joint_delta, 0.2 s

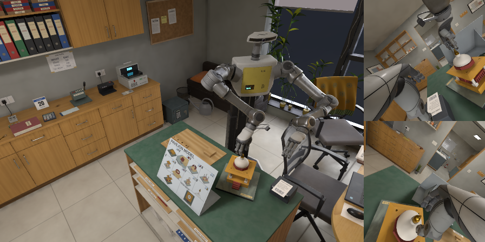R joints 98 51 -114 112 66 -80 143, 664 -236 250, 0 0 -100, 55 -84 0, 44, tips 14 21 134, 26 82 134, 6 80 135, -11 45 67. L joints 49 44 -61 105 32 -32 36, 697 30 232, 28 -31 -91, -62 67 -42, 104, tips 9 10 133, 25 -112 135, 6 -113 135, -11 -113 131. Torso joints 914. Base. Camera 1665 -641 1183, -83 3 -56, 7 100 -5

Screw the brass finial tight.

R539542486583455489509517t498489500i500508501m500509500r500499504 L499500501501499499501500t500500500i500500500m500500500 B500500500
